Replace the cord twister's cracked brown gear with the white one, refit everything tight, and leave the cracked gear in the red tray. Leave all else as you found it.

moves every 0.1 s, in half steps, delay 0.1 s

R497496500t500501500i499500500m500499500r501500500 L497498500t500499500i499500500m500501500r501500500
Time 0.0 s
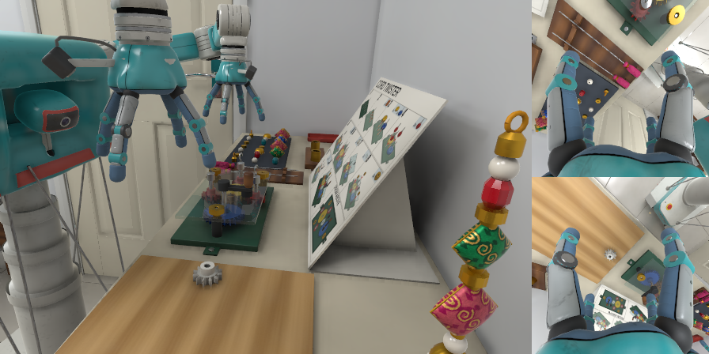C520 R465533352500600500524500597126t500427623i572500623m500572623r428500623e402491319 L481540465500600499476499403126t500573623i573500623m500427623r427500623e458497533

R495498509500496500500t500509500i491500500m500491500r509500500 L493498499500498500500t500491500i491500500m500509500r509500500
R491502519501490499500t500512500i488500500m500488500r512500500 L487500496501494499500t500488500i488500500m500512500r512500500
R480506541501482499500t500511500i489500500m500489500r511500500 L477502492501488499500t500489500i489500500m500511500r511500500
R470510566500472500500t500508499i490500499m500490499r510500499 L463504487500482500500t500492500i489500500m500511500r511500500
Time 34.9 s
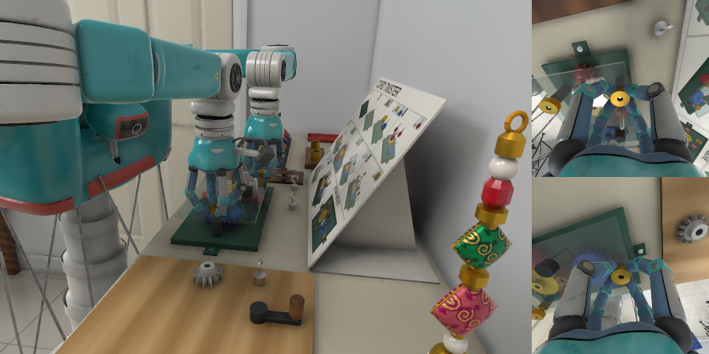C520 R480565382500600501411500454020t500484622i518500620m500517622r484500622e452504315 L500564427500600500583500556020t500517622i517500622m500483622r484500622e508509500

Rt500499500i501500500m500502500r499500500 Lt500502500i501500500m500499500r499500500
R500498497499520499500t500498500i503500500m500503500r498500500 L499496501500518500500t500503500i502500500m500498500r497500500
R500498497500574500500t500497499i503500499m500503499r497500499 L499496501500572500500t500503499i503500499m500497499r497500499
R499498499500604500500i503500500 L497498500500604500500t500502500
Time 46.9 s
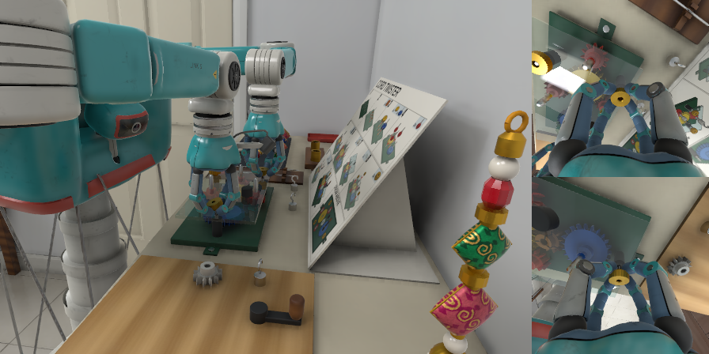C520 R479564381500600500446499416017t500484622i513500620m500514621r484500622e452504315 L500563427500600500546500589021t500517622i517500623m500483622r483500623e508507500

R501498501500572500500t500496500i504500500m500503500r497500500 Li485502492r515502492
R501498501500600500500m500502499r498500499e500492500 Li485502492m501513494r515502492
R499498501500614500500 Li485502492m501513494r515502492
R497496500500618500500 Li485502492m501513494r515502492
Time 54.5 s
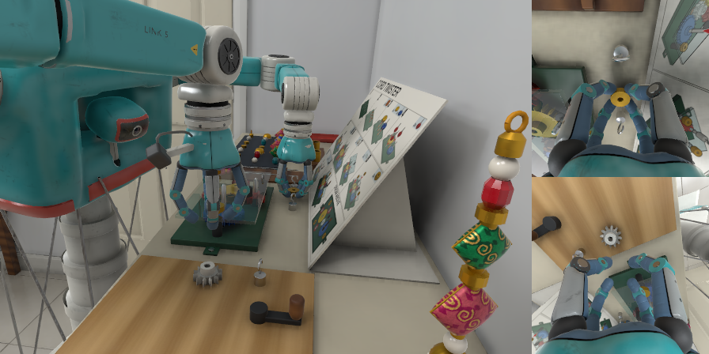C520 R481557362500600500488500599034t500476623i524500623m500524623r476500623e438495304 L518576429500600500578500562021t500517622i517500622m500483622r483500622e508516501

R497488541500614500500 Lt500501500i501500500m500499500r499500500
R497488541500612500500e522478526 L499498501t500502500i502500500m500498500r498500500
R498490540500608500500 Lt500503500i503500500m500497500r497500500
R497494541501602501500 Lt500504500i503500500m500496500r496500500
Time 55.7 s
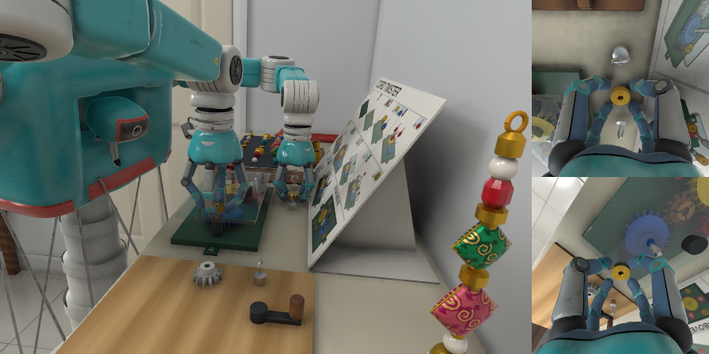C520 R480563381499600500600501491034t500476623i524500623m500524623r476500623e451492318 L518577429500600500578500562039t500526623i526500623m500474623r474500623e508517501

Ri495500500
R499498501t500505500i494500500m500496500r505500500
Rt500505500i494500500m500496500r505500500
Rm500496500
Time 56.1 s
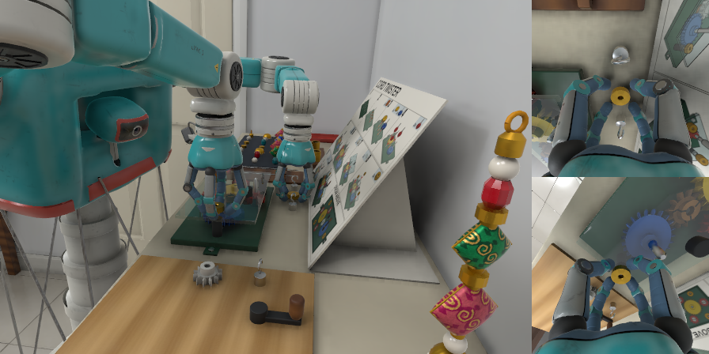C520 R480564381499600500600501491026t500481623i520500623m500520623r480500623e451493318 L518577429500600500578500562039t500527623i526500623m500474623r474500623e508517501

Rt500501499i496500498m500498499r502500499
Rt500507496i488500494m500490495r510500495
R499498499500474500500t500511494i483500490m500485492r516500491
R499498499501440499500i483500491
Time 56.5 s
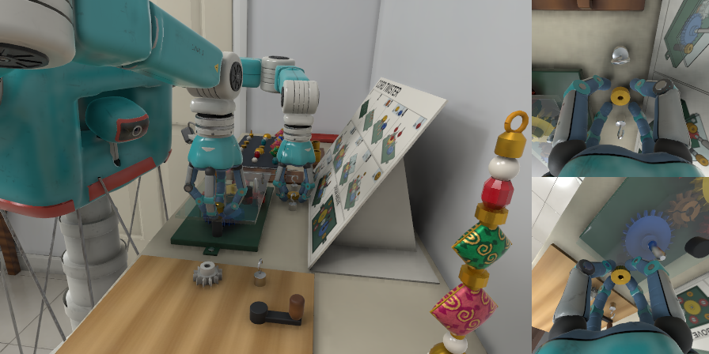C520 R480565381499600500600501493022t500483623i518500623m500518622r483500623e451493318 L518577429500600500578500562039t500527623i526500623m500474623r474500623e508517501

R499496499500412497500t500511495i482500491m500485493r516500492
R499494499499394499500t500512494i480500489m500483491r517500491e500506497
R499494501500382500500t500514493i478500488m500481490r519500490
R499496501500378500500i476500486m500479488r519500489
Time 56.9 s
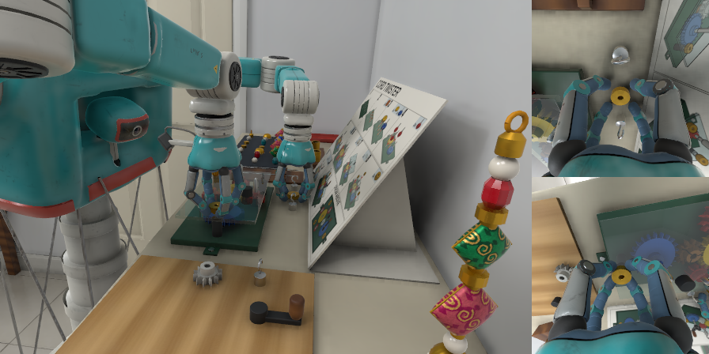C520 R480564381500600500581500558020t500484622i518500623m500518622r484500622e451495317 L518577429500600500578500562039t500527623i526500623m500474623r474500623e508517501

R499496501500380500500e501508499
R499496501499378499500
R499494501500380500500
R497494500500378500500e500508497
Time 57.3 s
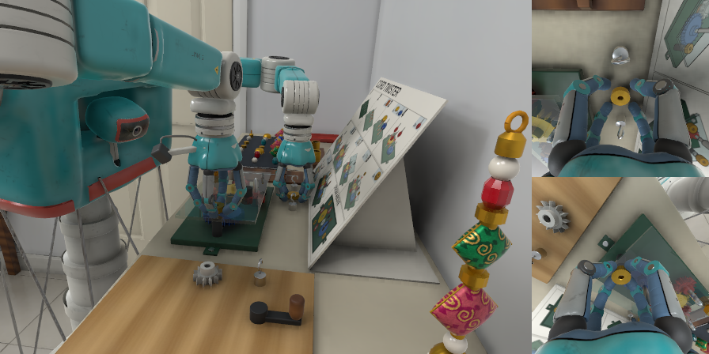C520 R480564381500600500506500600020t500484622i517500623m500518622r484500622e451497316 L518577429500600500578500562039t500527623i526500623m500474623r474500623e508517501

R496496502500378500500
R497496500501378499500e500504500
R496496502500378500500
R496496502500380500500
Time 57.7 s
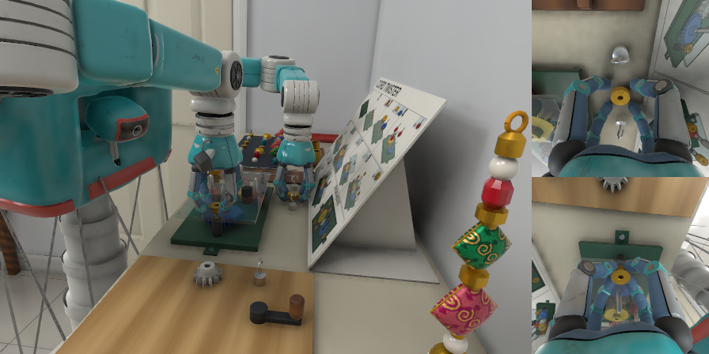C520 R480564381500600500426500567020t500485622i515500622m500518622r482500622e451499316 L518577429500600500578500562039t500527623i526500623m500474623r474500623e508516501

R497496503500380500500i480501488r523501487
R499496501501378499500t500514492i480501489m500480489r522501488e500504500
R497494503501378499500i481501489r523501487
R496494502500380500500
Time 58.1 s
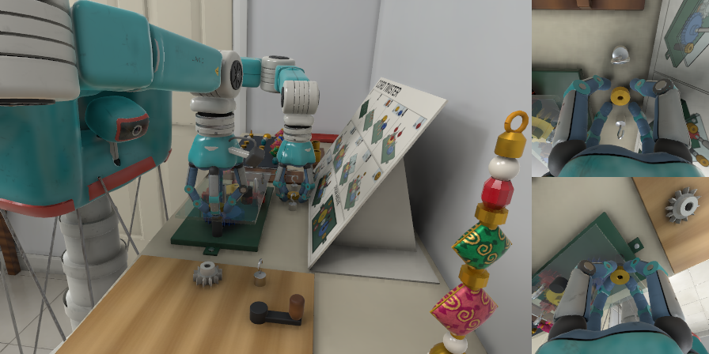C520 R480564381500600500404500473020t500484623i516500622m500517622r482500623e451501315 L518577429500600500578500562039t500527623i526500623m500474623r474500623e508517501

R497496500500392500500
R496496502500408500500
R497496500500444500500
R496496502500476500500
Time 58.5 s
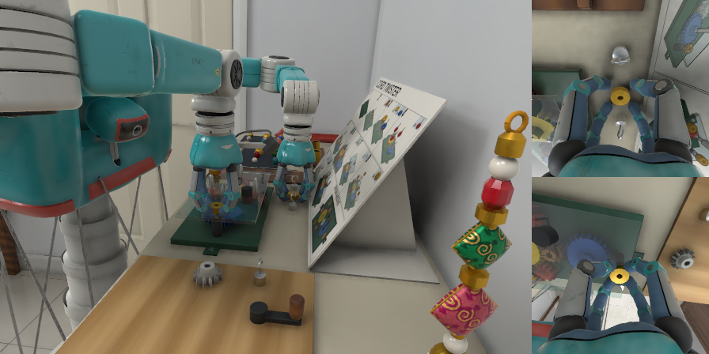C520 R480564381500600500436500423020t500483623i516500622m500517622r482500623e452503315 L518577429500600500578500562039t500527623i526500623m500474623r474500623e508516501

hold
hold
R497486500
R496474499500502500500m499481490
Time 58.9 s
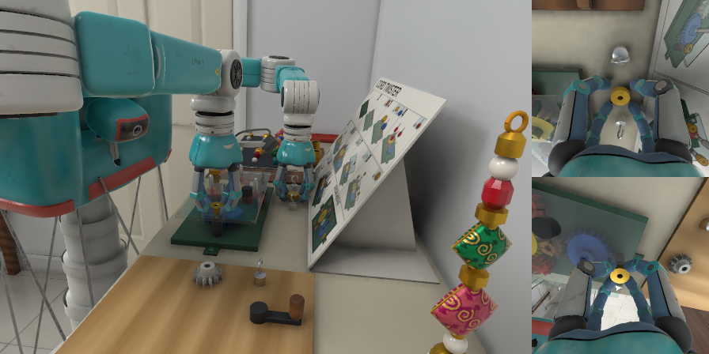C520 R480564381500600500440500420020t500483623i516500622m500517622r483500623e452503315 L518577429500600500578500562039t500527623i526500623m500474623r474500623e508516501

R497456494499516499500e491468497
R498440487499534499500i478500487m500481489
R499452466501560499500
R500482445500580500500t500505498i489500494m500491496r511500495
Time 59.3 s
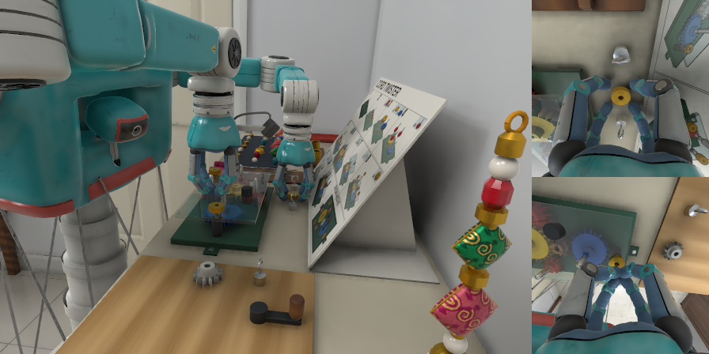C520 R480555379500600500427500432000t500493618i506500618m500506617r494500617e450498315 L517577429500600500578500562039t500527623i526500623m500474623r474500623e508517501

R501502421500594500500t500492505i509500505m500509506r491500505
R501514407500604500500t500496503i502500502m500503503r498500502e438500446
R500522395500608500500t500493504i508500504m500508505r492500504e435498452
R502526394500610500500
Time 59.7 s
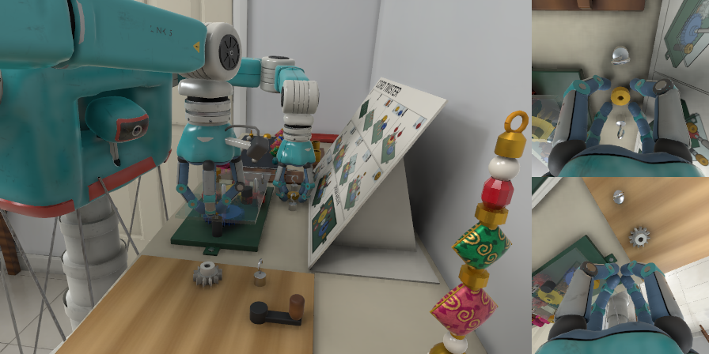C520 R481557361500600500400500499009t500488621i510500620m500510621r490500620e439497305 L517577429500600500578500562039t500527623i526500623m500474623r474500623e508517501

R501520426500580500500
R499508469500534500500
hold
hold
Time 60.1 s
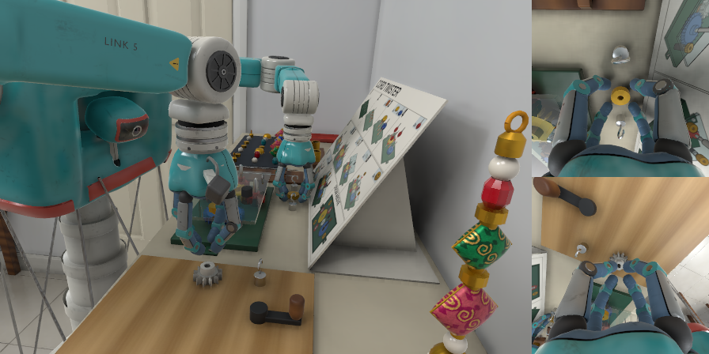C520 R481561348500600500410500544017t500485623i515500623m500515623r485500623e430497298 L518577429500600500578500562039t500527623i526500623m500474623r474500623e508517501

hold
R499494510500536500500t500493500i508500501m500508500r492500501
R498492520500572500500t500491500i510500501m500509500r491500501
R496490527500586500500i508500500r492500500
R496488530500592500500e519488515
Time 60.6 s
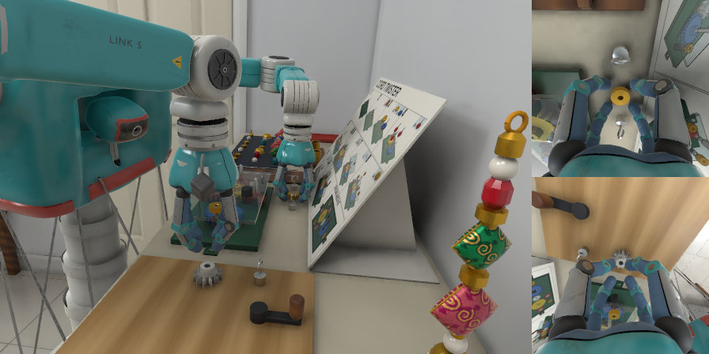C520 R481560350500600500424500566027t500480623i520500623m500520623r480500623e431497299 L518577429500600500578500562039t500527623i526500623m500474623r474500623e508517501

R498488531500598500500e519486515
R498490531500602500500i501500500e517488514
R498490531501606501500e520484519
R498488531501610501500
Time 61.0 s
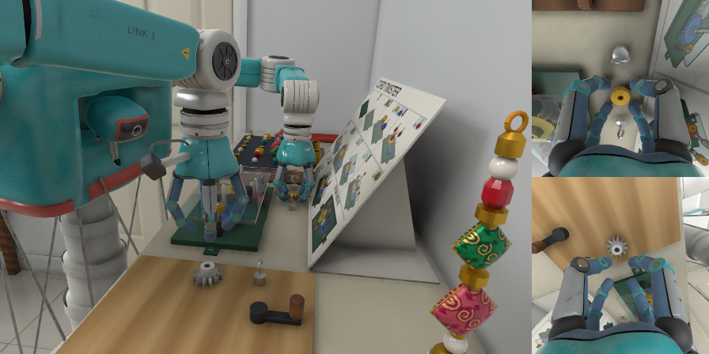C520 R481559357501600500487500599035t500476623i524500623m500524623r476500623e435494302 L518577429500600500578500562039t500527623i526500623m500474623r474500623e508517501

R498488531500612500500
R496488530500614500500
R496490530500614500500
R498490531500614500500e516478521
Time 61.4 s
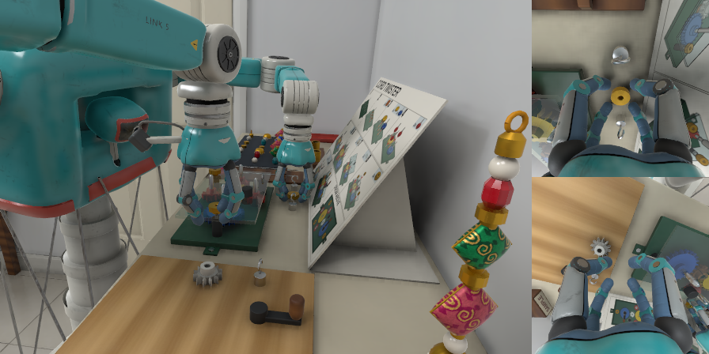C520 R481557363500600500564500577035t500476623i524500623m500524623r476500623e438491306 L518577429500600500578500562039t500527623i526500623m500474623r474500623e508517501

R498490531501614501500
R498488528501614501500
R498490528500612500500
R498492531500610500500e515480522
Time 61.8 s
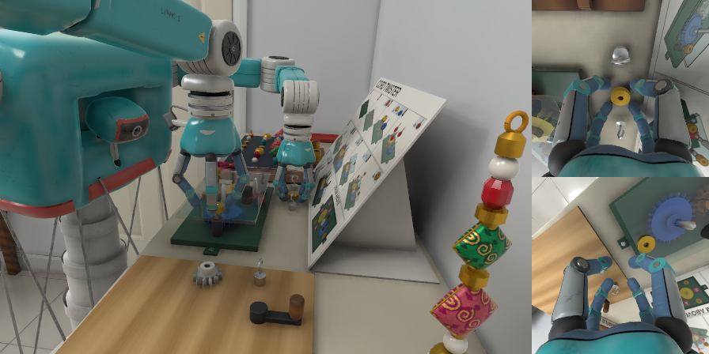C520 R480555370500600500600500502035t500476623i524500623m500524623r476500623e442487310 L518577429500600500578500562039t500527623i526500623m500474623r474500623e508517501

R498494531500608500500e515478525
R498496531500604500500e515480525
R498502531500600500500e516484527
R498508528500596500500
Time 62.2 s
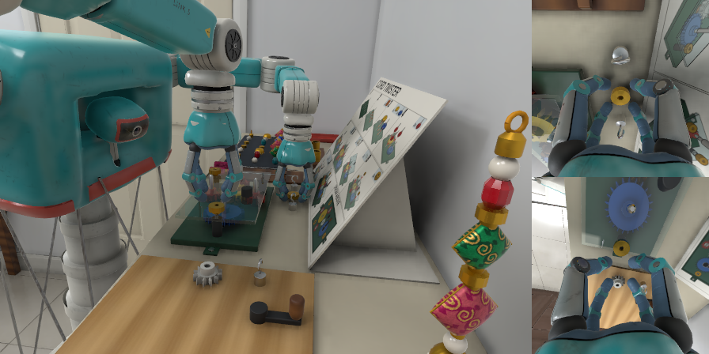C520 R480554376500600500571500430035t500476623i524500623m500524623r476500623e445483316 L518577429500600500578500562039t500527623i526500623m500474623r474500623e508517501

R496516521500592500500
R497522514501580499500
R497528506500548500500
R499530501500516500500
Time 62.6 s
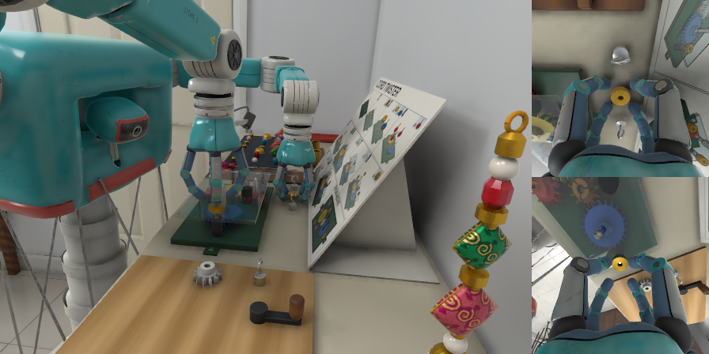C520 R480558381500600500511500401035t500476623i524500623m500524623r476500623e448482320 L518577429500600500578500562039t500527623i526500623m500474623r474500623e508517501

R499526501
R499516501t500505500i496500500m500495500r504500500
R497506500t500511500i490500500r510500500
R499502499t500505500i495500500m500494500
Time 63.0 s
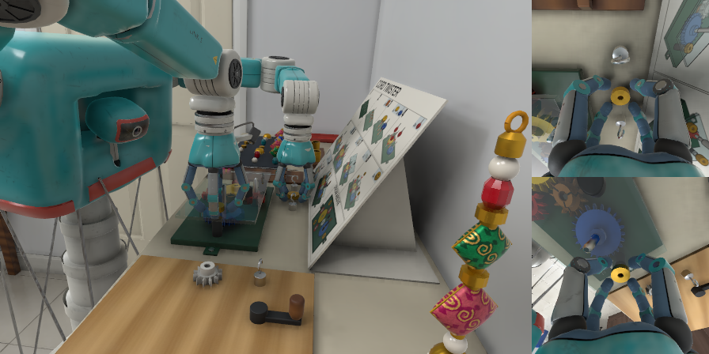C520 R480564381500600500504500400033t500476623i523500623m500523623r476500623e450485321 L518577429500600500578500562039t500527623i526500623m500474623r474500623e508517501

Rt500506500i495500500m500494500r505500500
Rt500500499i500500499m500494500r501500500
Rt500508497i490500496m500492496r509500496
Rt500517491i477500487m500479487r523500487
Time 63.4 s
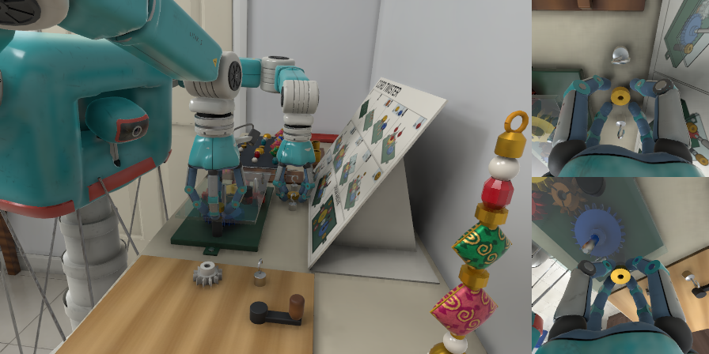C520 R480564381500600500505500400023t500482624i519500623m500518624r482500624e450485321 L518577429500600500578500562039t500527623i526500623m500474623r474500623e508517501

Rt500525484i467500477m500469477r533500476
Rt500524485i468500478m500470479r532500477
R499496501500496500500t500520488i473500483m500475484r527500482
R499496501500478500500t500523486i470500480m500472480r530500479
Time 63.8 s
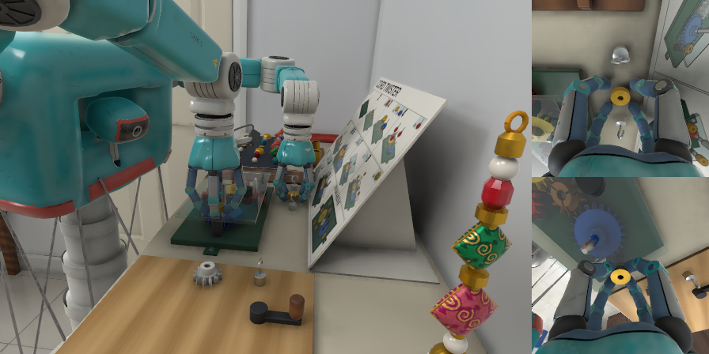C520 R480565381500600500505500400019t500484623i517500622m500516623r484500623e450485321 L518577429500600500578500562039t500527623i526500623m500474623r474500623e508517501

R499496501499452499500t500521487i471500481m500473482r529500480e500500497
R499496501499422499500t500519489i474500485m500476485r526500484
R499496501500398500500t500520488i473500483m500474483r528500482
R500496500500388500500t500522486i469500479m500471479r531500478e501512496
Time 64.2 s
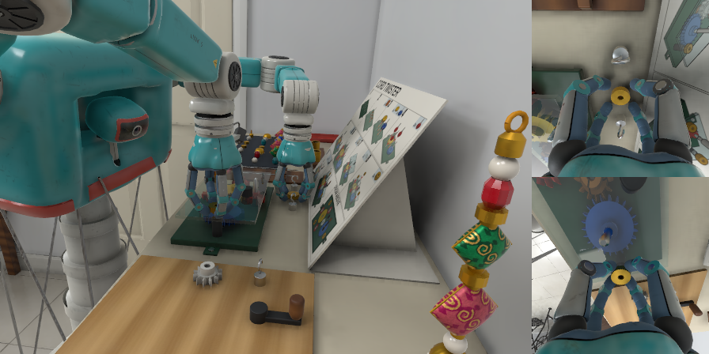C520 R480565381500600500547500412020t500485623i517500623m500518623r484500623e451486320 L517577429500600500578500562039t500527623i526500623m500474623r474500623e508516501

R500496500500384500500t500524484i466500475m500467475r533500475
R500496500501384499500i465500473m500465474r534500474
R500496500501384499500i465500474e500512494
R501496501500382497500m500466475
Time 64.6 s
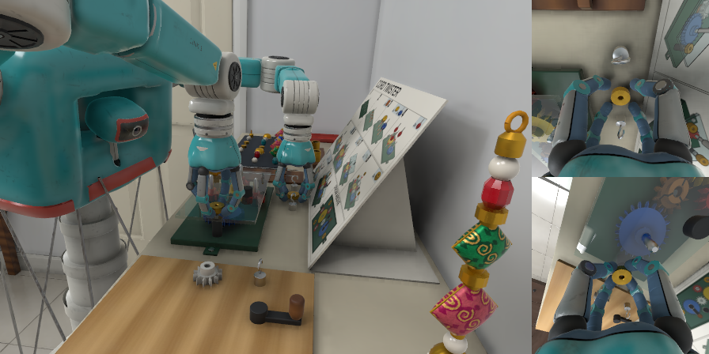C520 R480564381500600500597500476019t500485622i518500623m500517622r485500622e451489319 L517577429500600500578500562039t500527623i526500623m500474623r474500623e508517501

R500496503499384499500
R500496506500382500500
R500496503500384500500e503510500
R497494506500384500500i464500473r532500476
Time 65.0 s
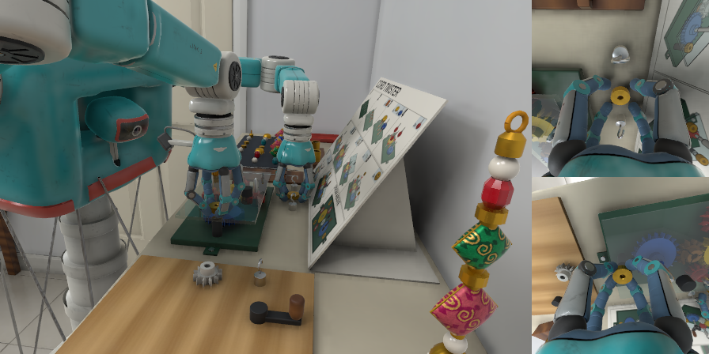C520 R480564381500600500582500557019t500485622i518500623m500517622r486500622e451492318 L518577429500600500578500562039t500527623i526500623m500474623r474500623e508517501

R497494506500382500500
R494494506500380500500e501508499
R494494506500382500500e500504497
R493494504500382500500e500506497
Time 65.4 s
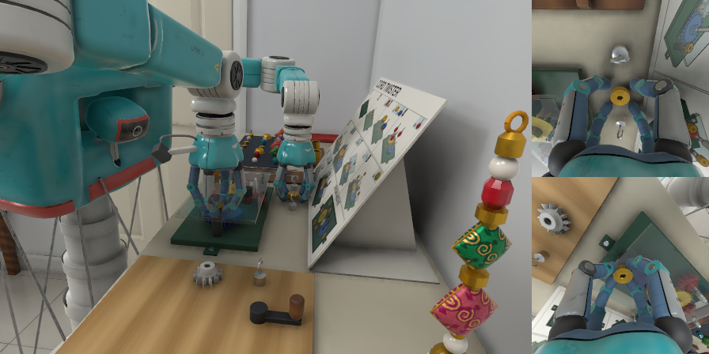C520 R481564381500600500510500599019t500486622i519500623m500518623r487500622e451494317 L518577429500600500579500562039t500527623i526500623m500474623r474500623e508517501

R493494504500382500500t500522485i462500470m501465474e501508499
R492492503500384500500m501465473
R492492503499384501500t500522486m501465474
R493490502499382499500i463501471m502465473r532501474
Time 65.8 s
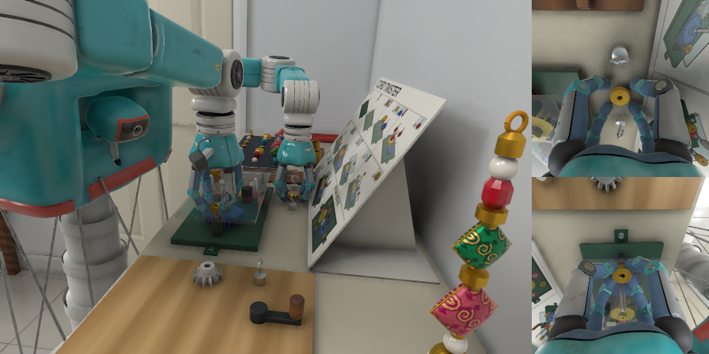C520 R481564381500600500432500574019t500486622i518500623m500518623r486500623e451496317 L518577429500600500578500562039t500527623i526500623m500474623r474500623e508516501

R492490500499382499500i464501473m502465474e500504500
R493492499500386500500i464501473m502465474r532501475e499502499
R493490499499386501500i464501472m502465474r532501475e498506496
R494490497499386501500i464501472m502465473r532501475e498504496
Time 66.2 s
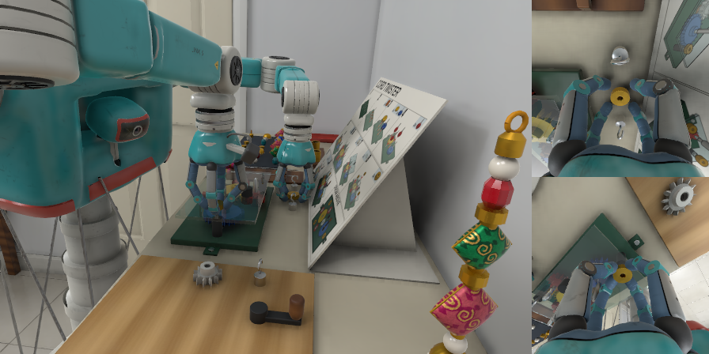C520 R481562382501600500400501496019t500486622i518500623m500518623r486500622e451497316 L518577429500600500578500562039t500527623i526500623m500474623r474500623e508517501

R494492497499390501500t501522486i464501472m502465473r531501475
R497494500500410500500i463501472m502465474r531501476
R499494501500434500500t501521487i463501472m502465474r531502476
R497494500500464500500t501521487i463502472m503465473r531502476
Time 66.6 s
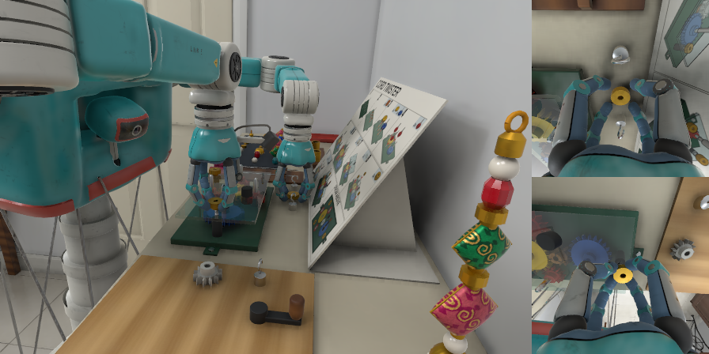C520 R480561381500600500429500430019t500486622i518500623m500518623r486500622e451499316 L518577429500600500578500562039t500527623i526500623m500474623r474500623e508516501

Rt501521487i463502472m503465473r531502476
Ri463502471m503465473r531502476
Ri463502471m503465473r531502476
R500494500t501521487i463502471m503464473r531502476
R500482500500506500500t501521487i463502471m503464473r531502476
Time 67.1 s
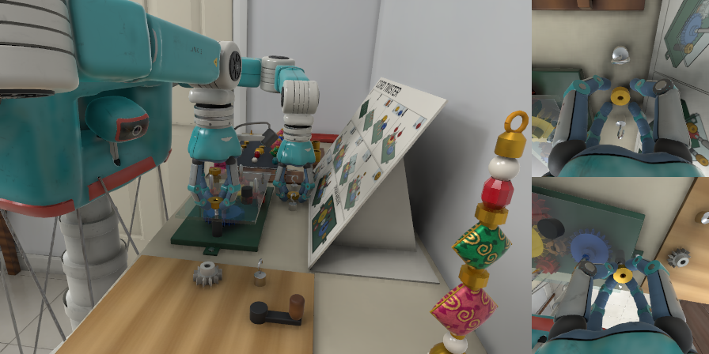C520 R480561381500600500436500423019t500486622i518500623m500518623r486500622e451499316 L518577429500600500578500562039t500527623i526500623m500474623r474500623e508516501

R498470496500516500500t501521487i463502471m503464473r531502477
R498466482500542500500t501521487i463502471m503464473r530502477
R499470463500568500500t501521487i463502471m503464473r530503477e471472478
R500486436500588500500t501520487i463502471m503464473r530503477
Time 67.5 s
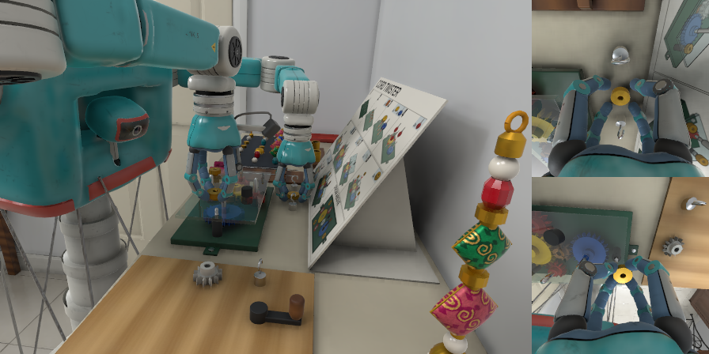C520 R480555378500600500420500439019t500486622i518500623m500518623r486500622e449497314 L518577429500600500578500562039t500527623i526500623m500474623r474500623e508516501

R499504414500600500500t501520487i463502471m503464473r530503477
R501518398500608500500t501520487i463503470m503464472r530503477
R503526390500610500500t501520488i463503471m504464473r530503478
R502530391499610501500t501520488i463503471m504464473r530503478e437508456
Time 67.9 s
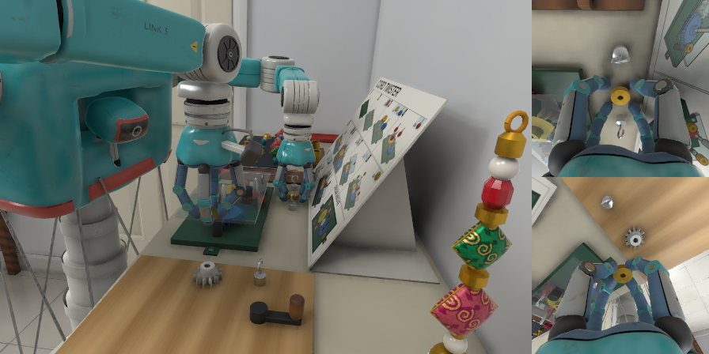C520 R481558359500600500401500511019t500486622i518500623m500518623r486500622e438495304 L518577429500600500578500562039t500527623i526500623m500474623r474500623e508517501

R501534398499608501500t501520488i463503471m504464473r530503478e446504467
R501540415499602499500t501520488i463503471m504464473r530503478
R500546436499592499500t501520488i463503470m504464472r530503478
R501548462500572500500t501520488i463503470m504464472r529503478
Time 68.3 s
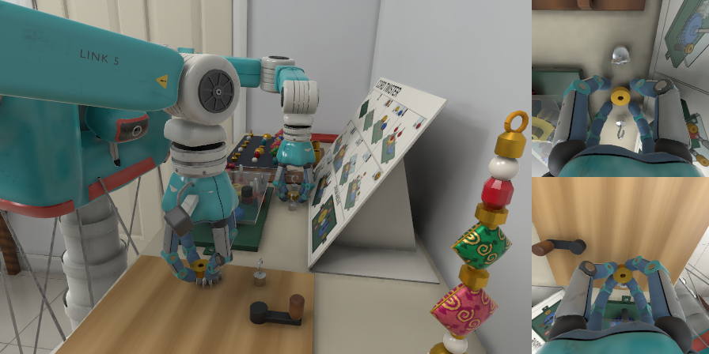C520 R481566338500600500438500579019t500486622i518500623m500518623r486500622e426497296 L518577429500600500578500562039t500527623i526500623m500474623r474500623e508517501

R498544482500552500500t501520488i463503470m504464472r529503478
R498530496500528500500t501519488i463503470m504464472r529503478
R499514501t501515492i470502480m502471481r523502485
R500506500t500505498i488501495m501489495r509501496
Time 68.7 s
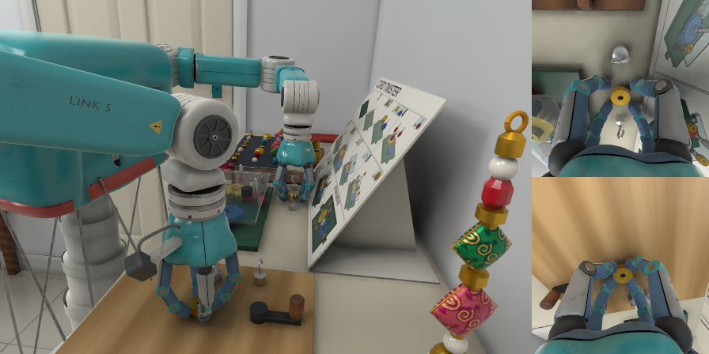C520 R482575334500600500467500595019t500486622i518500623m500518623r486500622e425502295 L518577429500600500578500562039t500527623i526500623m500474623r474500623e508517501

Rt500499500i501500500m500501500r499500500
Rt500498500i502500500m500502500r498500500
Rt500497500i503500500m500502500r497500500
Rt500496500i503500500m500503500r497500500
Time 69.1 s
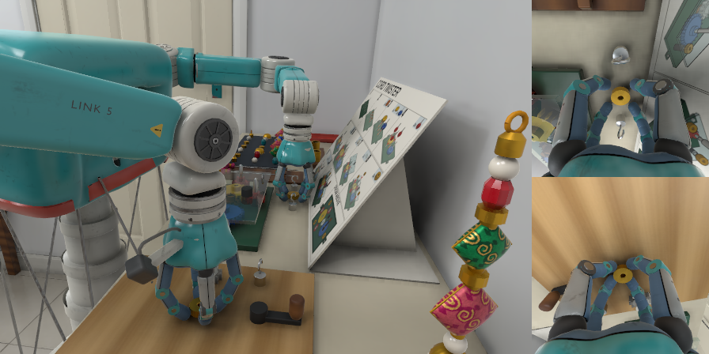C520 R482575334500600500467500594024t500484623i521500624m500521623r484500623e425502295 L518577429500600500578500562039t500527623i526500623m500474623r474500623e508517501

Rt500490500i508500500m500508500r489500500
Ri509500499r491500500
Ri509500500
R499496501m500505500
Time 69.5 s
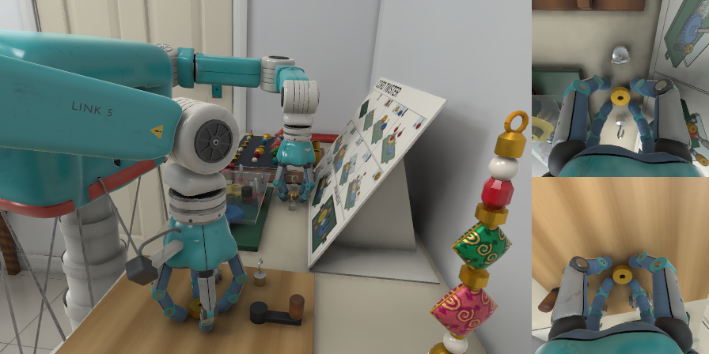C520 R482576334500600500467500594038t500475623i527500623m500526623r476500623e425502295 L518577429500600500578500562039t500527623i526500623m500474623r474500623e508517501

R499482501i500500501
R497464503500502500500t500502500i496500500m500498500r502500500
R497450509500510500500m500496500
R496444516500522500500t500502501i495500500m500495500e496468504
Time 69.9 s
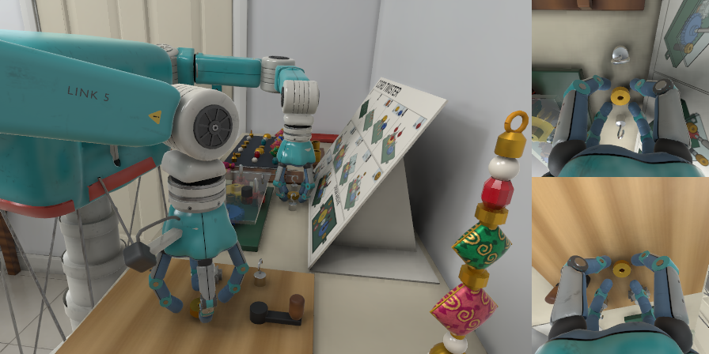C520 R481571335500600500469500595041t500474623i528500623m500529623r475500623e424500295 L518577429500600500578500562039t500527623i526500623m500474623r474500623e508517501

R496446533500538500500t500501500i496500499m500497499r503500499
R495452551500552500500t500507497i489500496m500490496r511500496
R493462571500568500500t500501500i499500500m500499500r500500501
R491470588500580500500t500499501
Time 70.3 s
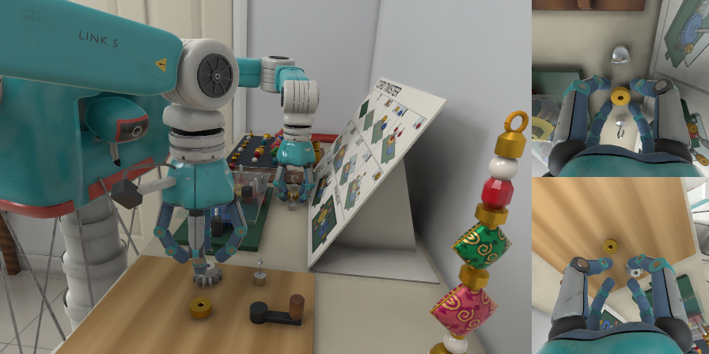C520 R481561343500600500500500600029t500479622i521500621m500522621r481500621e426495297 L518577429500600500578500562039t500527623i526500623m500474623r474500623e508517501

R490476601500588500500
R490482609500594500500e563476549
R490486612501600501500e567466564
R488488611501602501500r499500500e561460569
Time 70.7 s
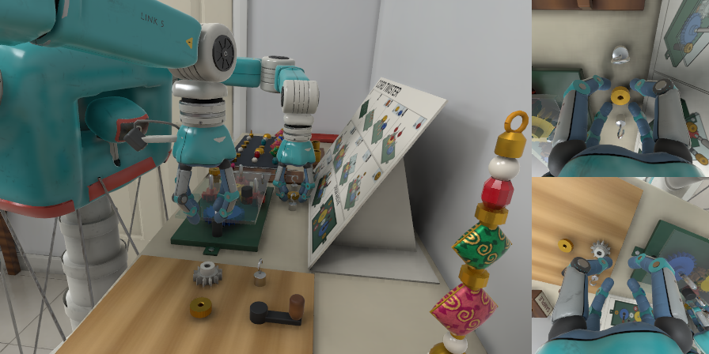C520 R479556366500600500563500578034t500476623i523500623m500524623r477500623e437490305 L518577429500600500578500562039t500527623i526500623m500474623r474500623e508517501

R488488608500602500500
R488488608500604500500
R490488612501606499500
R490486618501608499500e545466601
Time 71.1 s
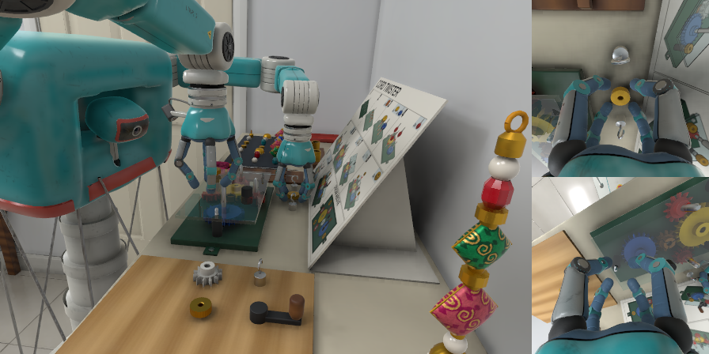C520 R477554389500600499599500512034t500476623i524500623m500524623r476500623e450483322 L518577429500600500578500562039t500527623i526500623m500474623r474500623e508517501

R489488619503604500500e536464610
R487490618501600501500
R488494608500590500500
R489504595501580499500e511480599
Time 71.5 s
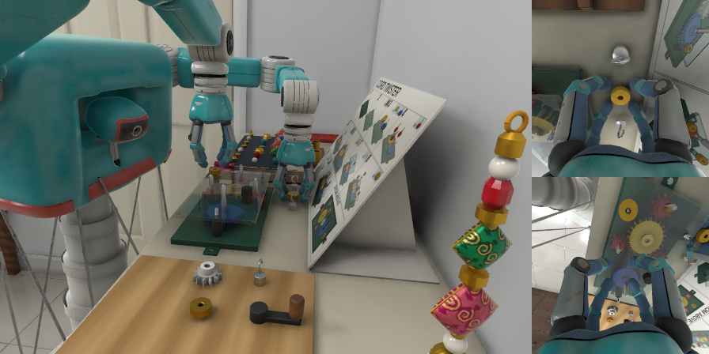C520 R474552415500600500580500441034t500476623i524500623m500524623r476500623e459476346 L518577429500600500578500562039t500527623i526500623m500474623r474500623e508517501

R492516578501568499500e502482588
R493528554500554500500e502494568
R495536531500536500500
R497542514501518499500
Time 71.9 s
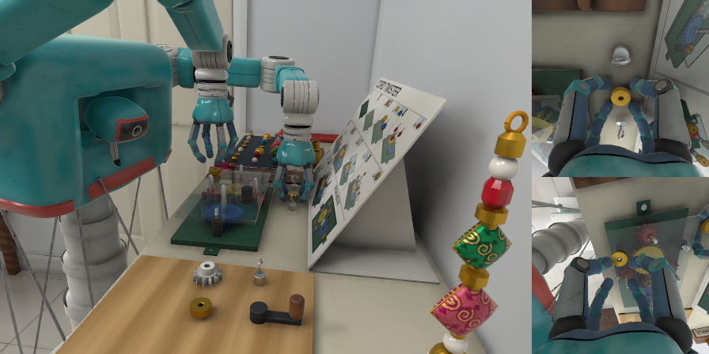C520 R473557430500600499545499411034t500476623i524500623m500524623r476500623e460472365 L517577429500600500578500562039t500527623i526500623m500474623r474500623e508517501

R499536504501508499500
R500524500
R500512500t500505500i496500500m500496500r506500500
R499504499
